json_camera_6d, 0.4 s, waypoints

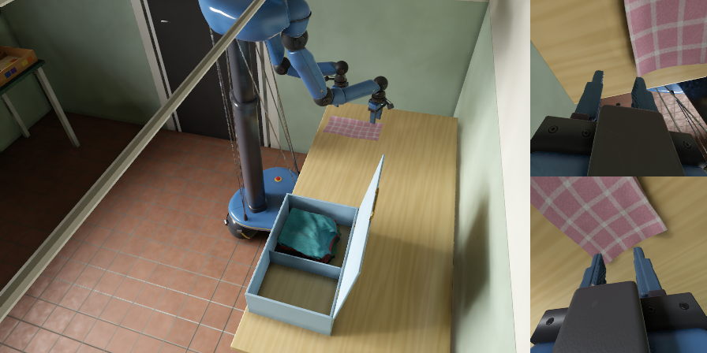R 596 -311 2223, 8 70 71, 71 -54 45, 40. L 424 -424 2355, 7 70 71, -71 53 -46, 41. Base. Camera 1469, -7 -71 -70
{"right": {"position": [0.596, -0.311, 2.223], "rotation": [-0.699, -0.469, 0.540, 0.710, -0.544, 0.447], "gripper": 0.040}, "left": {"position": [0.424, -0.424, 2.355], "rotation": [0.699, 0.470, -0.539, -0.711, 0.535, -0.456], "gripper": 0.041}, "base": [0.000, 0.000, 0.000]}

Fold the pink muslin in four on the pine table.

{"right": {"position": [0.552, -0.292, 2.199], "rotation": [-0.417, -0.618, 0.666, 0.906, -0.340, 0.251], "gripper": 0.043}, "left": {"position": [0.455, -0.429, 2.348], "rotation": [0.413, 0.621, -0.666, -0.909, 0.331, -0.255], "gripper": 0.041}, "base": [0.000, 0.000, 0.000]}
